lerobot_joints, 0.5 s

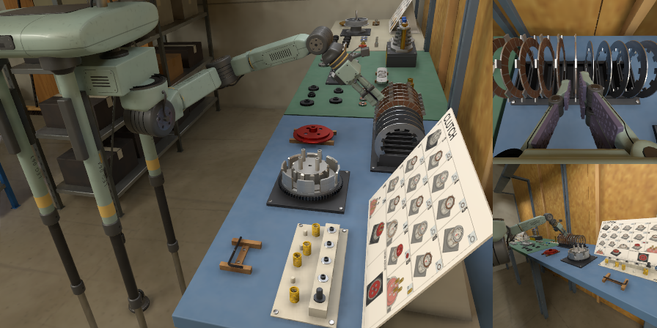R joints -79 93 73 91 96 63 -13, 841 308 161, 71 0 -71, -1 -100 0, 13. Torso joints 619. Base. Camera 834 -919 605, -29 82 -49, 95 29 -8
{"j1.pos": -79.4, "j2.pos": 92.8, "j3.pos": 72.5, "j4.pos": 90.7, "j5.pos": 96.4, "j6.pos": 63.4, "j7.pos": -12.6, "grip.pos": 10, "t1.pos": 618.6, "forward.pos": 0.0, "left.pos": 0.0, "turn_left.pos": 0.0}

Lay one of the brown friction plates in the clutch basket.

{"j1.pos": -76.4, "j2.pos": 91.5, "j3.pos": 74.8, "j4.pos": 87.9, "j5.pos": 98.8, "j6.pos": 61.3, "j7.pos": -13.1, "grip.pos": 10, "t1.pos": 618.6, "forward.pos": -0.1, "left.pos": 0.0, "turn_left.pos": 0.0}
